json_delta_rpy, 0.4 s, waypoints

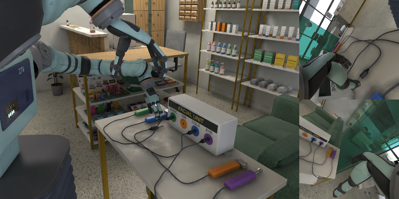R 392 -98 369, 0 0 -100, 100 0 0, 81, tips 13 -10 103, 18 89 104, 3 90 105. L 471 313 72, 13 5 -99, -38 93 0, 48, tips 12 -9 104, 18 -69 105, 4 -69 105. Camera 377 -576 503, 8 92 -38, 100 -8 0

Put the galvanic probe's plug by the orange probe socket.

{"right": {"position": {"x": 0.9, "y": -0.1, "z": -0.4}, "rotation": {"roll": 0.1, "pitch": 0.0, "yaw": -0.1}}, "left": {"position": {"x": -4.1, "y": 0.7, "z": -1.8}, "rotation": {"roll": -0.1, "pitch": 0.2, "yaw": -0.6}, "thumb": {"thumb_x": -0.2, "thumb_y": -0.2, "thumb_z": 0.0}, "index": {"index_x": 0.3, "index_y": -0.6, "index_z": -0.3}, "middle": {"middle_x": 0.0, "middle_y": 0.4, "middle_z": 0.0}}}
